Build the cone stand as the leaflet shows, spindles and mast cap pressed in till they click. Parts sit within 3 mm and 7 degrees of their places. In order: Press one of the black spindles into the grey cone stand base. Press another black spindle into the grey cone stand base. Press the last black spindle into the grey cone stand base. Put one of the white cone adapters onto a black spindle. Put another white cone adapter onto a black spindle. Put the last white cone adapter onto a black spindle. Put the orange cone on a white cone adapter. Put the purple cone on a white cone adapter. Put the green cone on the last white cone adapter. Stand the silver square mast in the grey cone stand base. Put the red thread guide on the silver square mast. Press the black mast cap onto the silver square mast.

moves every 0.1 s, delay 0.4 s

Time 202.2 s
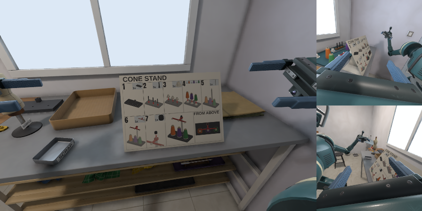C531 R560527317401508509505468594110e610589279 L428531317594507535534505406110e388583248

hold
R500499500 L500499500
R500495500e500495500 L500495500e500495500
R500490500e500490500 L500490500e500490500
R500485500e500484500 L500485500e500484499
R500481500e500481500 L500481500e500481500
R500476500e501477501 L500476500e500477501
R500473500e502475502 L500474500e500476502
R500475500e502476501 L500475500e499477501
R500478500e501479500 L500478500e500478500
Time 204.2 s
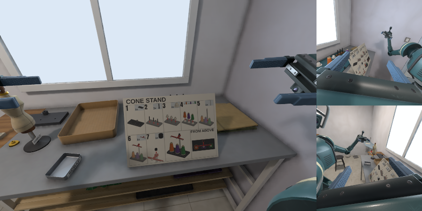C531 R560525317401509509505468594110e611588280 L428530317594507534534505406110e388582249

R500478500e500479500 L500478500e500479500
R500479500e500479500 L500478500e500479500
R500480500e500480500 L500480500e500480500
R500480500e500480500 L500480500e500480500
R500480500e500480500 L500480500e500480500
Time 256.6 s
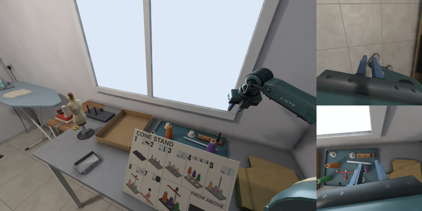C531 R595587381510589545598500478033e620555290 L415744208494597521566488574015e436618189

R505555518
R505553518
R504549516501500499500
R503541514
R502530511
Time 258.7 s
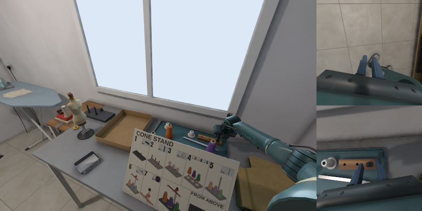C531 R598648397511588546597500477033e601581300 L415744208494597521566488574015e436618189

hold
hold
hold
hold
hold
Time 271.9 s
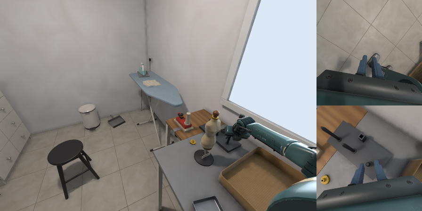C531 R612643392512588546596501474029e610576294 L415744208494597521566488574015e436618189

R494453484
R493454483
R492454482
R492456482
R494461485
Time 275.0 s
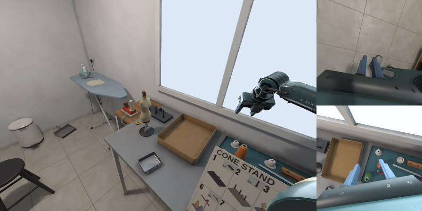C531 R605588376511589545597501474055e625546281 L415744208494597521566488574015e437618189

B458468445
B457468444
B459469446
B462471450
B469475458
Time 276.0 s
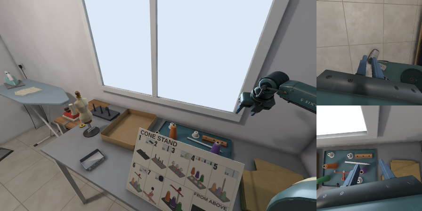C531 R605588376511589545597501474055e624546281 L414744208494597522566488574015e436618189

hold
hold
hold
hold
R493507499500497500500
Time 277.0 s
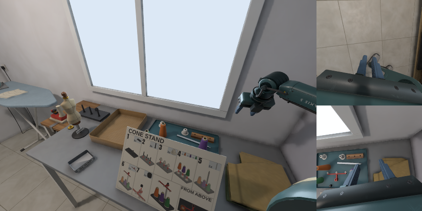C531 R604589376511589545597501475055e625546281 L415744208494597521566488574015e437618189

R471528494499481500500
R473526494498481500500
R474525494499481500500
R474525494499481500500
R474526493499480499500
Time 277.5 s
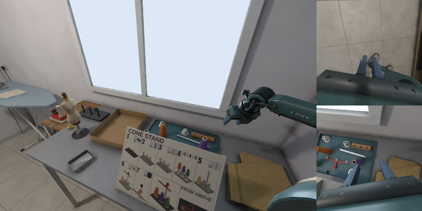C531 R590602373498589545600501503055e625548281 L415744208494597521566488574015e436618189

R474525494499480499500
R474525494499481499500
R474526493499481499500
R474527493499481499500
R473528493499481499500
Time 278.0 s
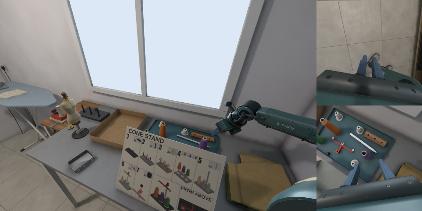C531 R576616370484590540593500538055e623555284 L415744208494597521566488574015e436618189

R472530493499481499500
R472532493499481499500
R475534493499484499500
R480533494499488499500
R488527496500493499500
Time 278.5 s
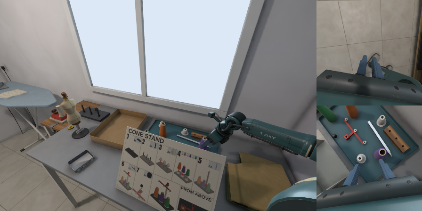C531 R562630366472591530574500568055e618567288 L415744208494597521566488574015e436618189

R495519499
R499511500
hold
hold
hold
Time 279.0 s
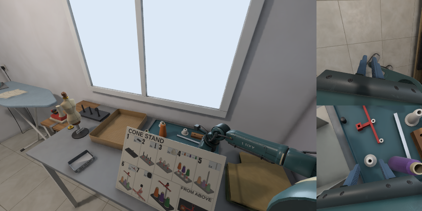C531 R550646363467592521554500584055e610578291 L415744208494597521566488574015e436618189

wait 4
R499506502
R499512503
R498517503
R498517502
R498516501
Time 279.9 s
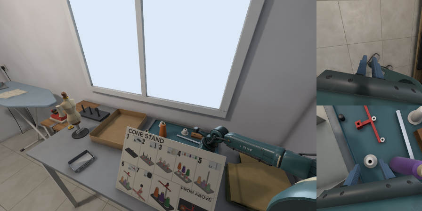C531 R550649363467592521554500584055e610579292 L415744208494597521566488574015e436618189

R499512501
R499506501
hold
hold
R500500500500500500495
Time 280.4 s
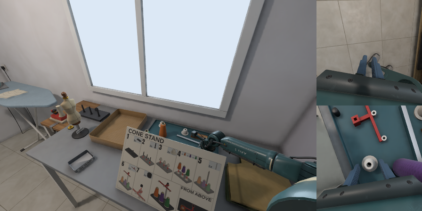C531 R549658365467592521554500584055e606584292 L415744208494597521566488574015e436618189

hold
R500500500500500500495
R500500500500500500495
hold
R500500500500500500495
hold
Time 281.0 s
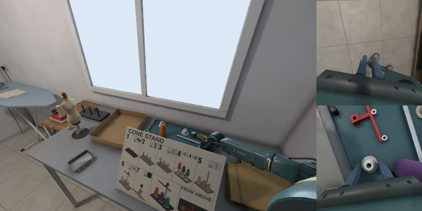C531 R549659365467592521554500584050e605584293 L415744208494597521566488574015e436618189

R500500500500500500495
hold
R500500500500500500495
hold
R500500500500500500495
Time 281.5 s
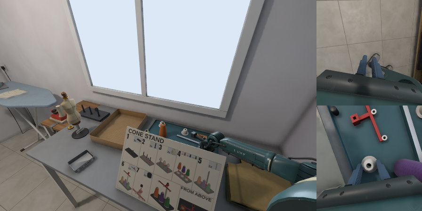C531 R549658365467592521554500584036e605584293 L415744208494597521566488574015e436618189

hold
R500500500500500500495
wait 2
R500492500
R500482500
R501468501500503501500
R502458501499507501500
R507451503500510500500
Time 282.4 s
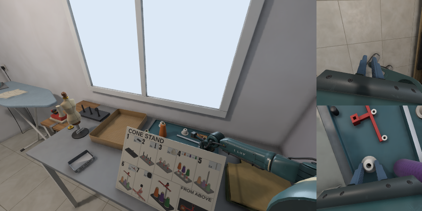C531 R549659365467592521554500584031e605584293 L415744208494597521566488574015e436618189

R514449504500513500500
R524452507500515500500
R533457508499517500500
R542466510499518501500
R548473512500518501500
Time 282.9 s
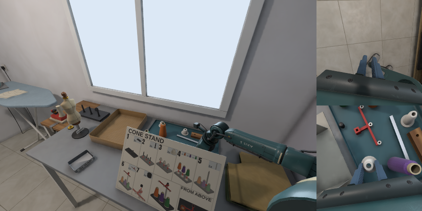C531 R550641365469592524561500579031e611576292 L415744208494597521566488574015e436618189

R552480512500518500500
R554482512500519499500
R553483512501518500500
R554484512501518500500
R554484512500517499500
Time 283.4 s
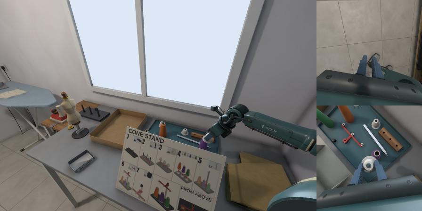C531 R569620370477592532582501557031e619562288 L415744208494597521566488574015e436618189

R553484512500516499500
R547485510500513500500
R540487508500510500500
R530491506500507499500
R519495504500505499500
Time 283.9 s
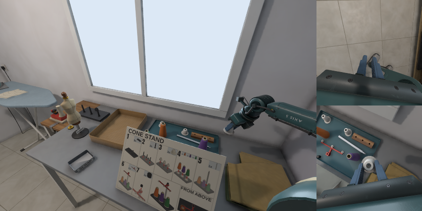C531 R597612376489592538596501527031e623553283 L415744208494597522566488574015e436618189

R510497502
R503499501
hold
hold
hold
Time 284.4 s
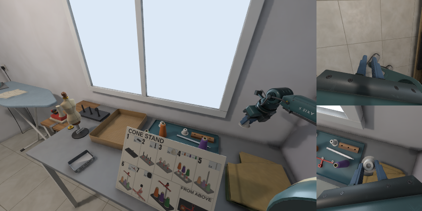C531 R616606380496592539600500510031e623552284 L415744208494597521566488574015e436618189

hold
B502501501
B505505505
B510510510
B516516515
B522521519
B526526523
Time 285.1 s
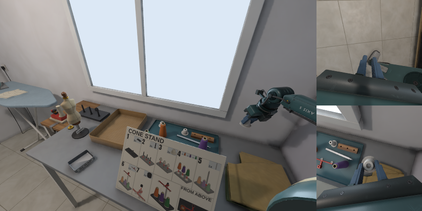C531 R616606380496592539600500509031e623553284 L415744208494597522566488574015e436618189

B530530527
B533533531
B535535534
B537537535
B538538536
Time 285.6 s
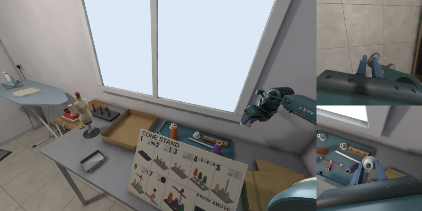C531 R616606380496592539600500509031e623553284 L415744208494597521566488574015e436618189

B539539536
B538539536
B537538535
B535536533
B533532530
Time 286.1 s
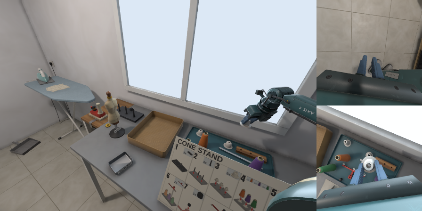C531 R617606380496592539600500509031e623553284 L415744208494597521566488574015e436618189

B529528527
B525524523
B520520519
B515515514
B510510509
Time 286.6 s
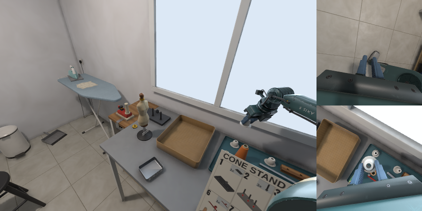C531 R617605380497592539600500509031e624553284 L415744207494598521566488574015e437618189

B505504504
B505501504
B514501510
B526503517
B538504524
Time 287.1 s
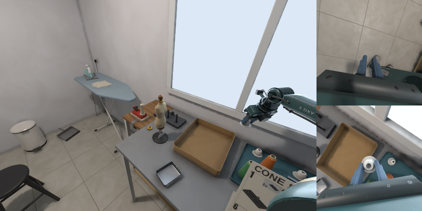C531 R617605380497592539600500509031e623553284 L415744208494598521566488574015e437618189

B547505530
B556506536
B561507540
B566508543
B568509545
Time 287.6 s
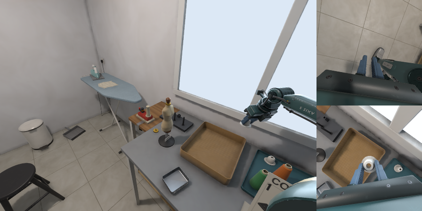C531 R617606380496592539600500509031e623553284 L415744208494597522566488574015e437618189

B568509544
B565508543
B561507540
B555506536
B547505531
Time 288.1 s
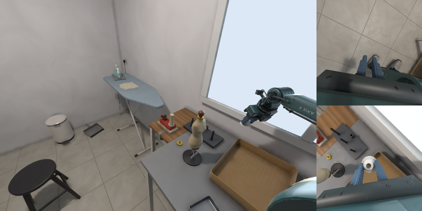C531 R616606380496592539600500509031e623553284 L415744208494597521566488574015e436618189

B538504525
B528503519
B517502511
hold
hold
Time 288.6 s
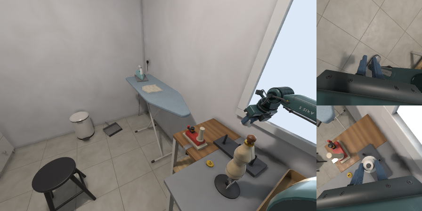C531 R617606380497592538600500509031e623553283 L415744207494598521566488574015e437618188

hold
hold
hold
hold
hold
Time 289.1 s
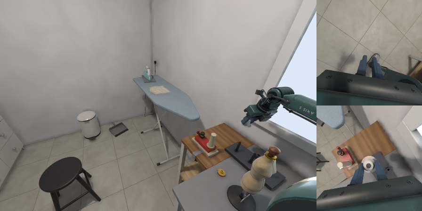C531 R617606380496592539600500509031e623553284 L415744208494597521566488574015e436618189

R500508499
R501518498
R502531497
R503539497500500499500
R502542497
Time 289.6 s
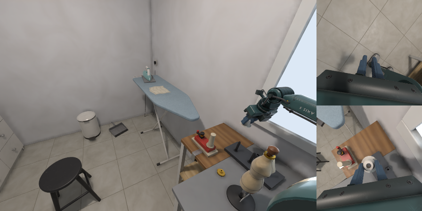C531 R617606380496592539600500509031e623553284 L415744208494597521566488574015e436618189

R502537497
R502528497
R501518498
R501509499
hold
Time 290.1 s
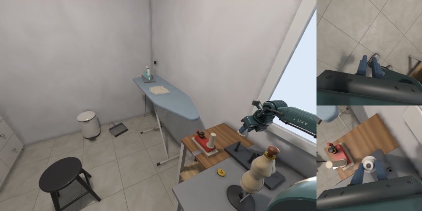C531 R617622379497592538600499509031e623556284 L415744208494597521566488574015e436618189

hold
hold
R499503500
R499507500499500501500
R500510500
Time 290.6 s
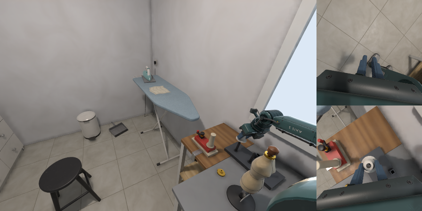C531 R618631378497592539600499509031e622560284 L415744208494597521566488574015e436618189

R501510501
R500510500
R500510500
R500510500
R500512500
R500515500
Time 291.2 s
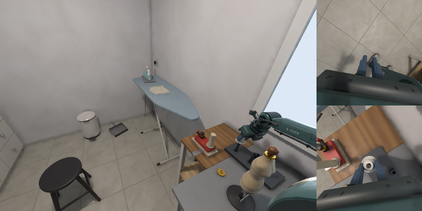C531 R618634378496593538600500509031e621562285 L415744208494597521566488574015e436618189

R500518500
R500520500
R500520499
R500519499
R500517500
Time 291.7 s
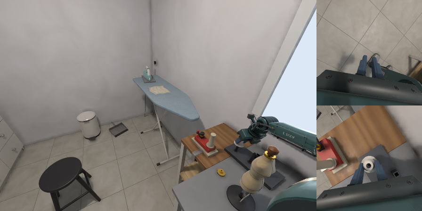C531 R618640378496593538600500509031e619566286 L415744208494597521566488574015e436618189

R500514500
R500510500
R500506500
R500504500
R500502500
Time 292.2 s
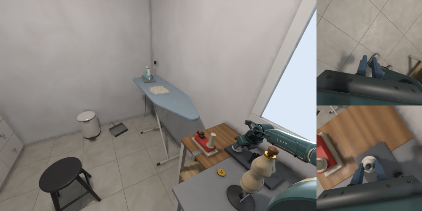C531 R618650378496593538600500509031e616572288 L415744208494597521566488574015e436618189

R500501500
hold
hold
R500501500500501500519
hold
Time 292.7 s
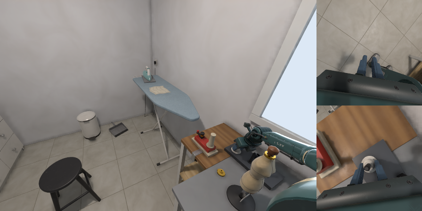C531 R618654378496593538600500509031e615574288 L415744208494597521566488574015e437618189

R500500500500500500500
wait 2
R500500500
R500496500
R500487500
R502474500
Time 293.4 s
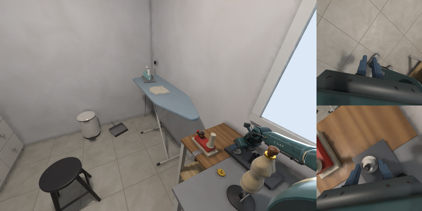C531 R618654378496593538600500509050e615574288 L415744208494597521566488574015e436618189

R503461499500502500500
R506451497500504500506
R508446496499505500500
R509446496499505500500
R508451497499505501500
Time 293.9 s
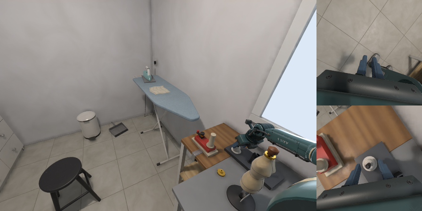C531 R618646378497592538600500508050e617570287 L415744208494597521566488574015e436618189

R507461497499504501500
R505473498500502500500
R503484499500501500500
hold
hold
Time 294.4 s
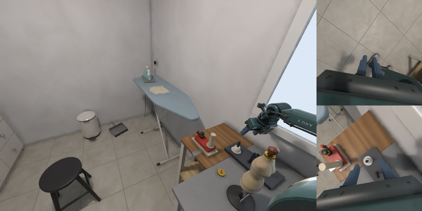C531 R622620376500593537600500499056e624554283 L415744208494597521566488574015e437618189

hold
hold
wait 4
B497500500
B490499498
R501500499 B479497496
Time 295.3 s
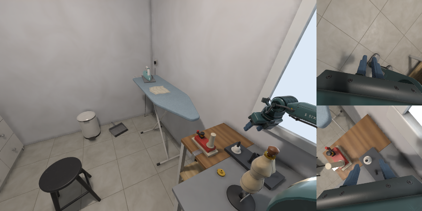C531 R624614376500593537600500498056e625550281 L415744208494597521566488574015e436618189

B468495494
B457494493
B449493491
B442492490
B437491489
B434491489
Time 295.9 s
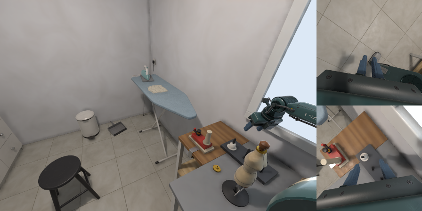C531 R624614376500593537600500498056e625550281 L415744207494598521566488574015e437618188

B432491489
B433491489
B435491489
B440492489
B446493490
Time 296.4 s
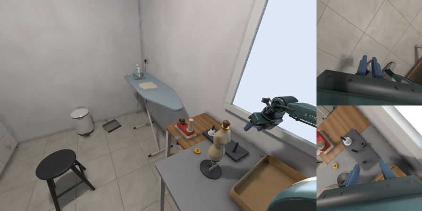C531 R624614376500593537600500498056e625550281 L415744207494598521566488574015e436618189

B454494492
B463495494
B472496495
B484498497
B493499499
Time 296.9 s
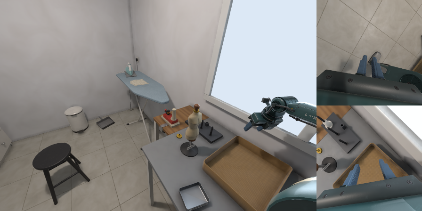C531 R624614376500593537600501498056e624550282 L415744208494597522566488574015e436618189

B493498499
B484496497
B472493495
B461491493
B451488491
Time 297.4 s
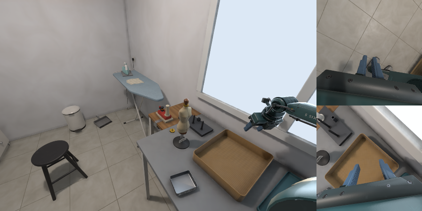C531 R624614376500593537600501498056e625550282 L415744208494597522566488574015e436618189

B444487490
B438485489
B435484489
B434484488
B433485488
